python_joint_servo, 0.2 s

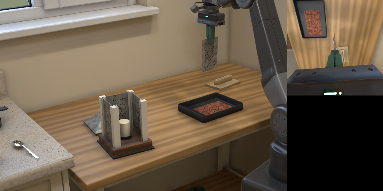R joints 22 40 46 1 94 -104, 595 -285 1059, 1 2 -100, 99 -14 1, 1. Torso joints 367. Base. Camera -495 1209 1533, 66 -66 -36, -72 -70 -4
arm.servo_j([0.388, 0.696, 0.804, 0.019, 1.638, -1.815])
arm.gripper.move(0.001)
torso.move(0.367)
base.move(0.000, 0.000, 0.000)

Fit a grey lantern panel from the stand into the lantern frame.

arm.servo_j([0.307, 0.603, 0.912, 0.028, 1.625, -1.707])
arm.gripper.move(0.000)
